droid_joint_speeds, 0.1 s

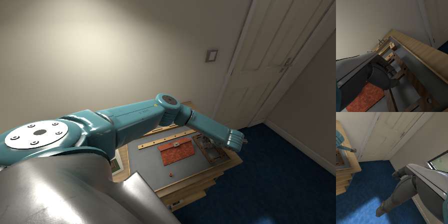R joints 76 52 -58 134 -123 100 -111, 429 -200 308, 0 0 -100, 100 0 0, 96, tips 15 -12 123, 21 106 124, 4 106 125. L joints 76 13 -102 74 47 -95 133, 524 141 55, 1 0 -100, -45 -89 -1, 11, tips 15 -31 125, 21 -57 126, 4 -57 126. Torso joints 373. Base. Head 43 41. Camera 108 57 617, 55 51 -66, 68 -73 0

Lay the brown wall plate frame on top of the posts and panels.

[0.00, 0.00, 0.00, -0.01, 0.00, 0.00, 0.00, 0.00, 0.000, 0.000, 0.000, 0.000, 0.000, 0.000, 0.000, 0.000, 0.000, 0.32, 0.42, 0.13, 0.68, 0.17, -0.27, -0.07, 1.00, 0.000, 0.000, 0.000, 0.000, 0.000, 0.000, 0.000, 0.000, 0.000, -0.001, 0.000, 0.000, 0.00, 0.00, 0.00]
